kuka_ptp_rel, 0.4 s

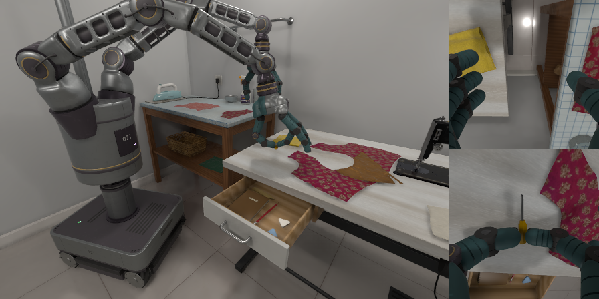R joints -21 70 -16 56 -12 47 29, 941 19 169, 24 -3 -97, 96 -12 24, 5, tips 0 -20 208, 37 125 231, 0 14 210, -37 125 231. L joints 12 44 12 68 -31 70 -19, 820 335 335, 0 0 -100, -89 45 0, 139, tips 0 86 232, 37 -82 235, 0 -82 235, -37 -82 235. Torso joints 44. Camera 943 -834 514, -25 88 -39, 96 27 -2

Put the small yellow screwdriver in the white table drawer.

R: PTP_REL {A1 2.64, A2 -5.97, A3 -2.27, A4 9.10, A5 0.74, A6 -3.58, A7 2.20}
R: GRIP(0.1)
L: PTP_REL {A1 0.03, A2 0.02, A3 0.00, A4 -0.03, A5 0.02, A6 0.00, A7 -0.05}
L: GRIP(139.6)
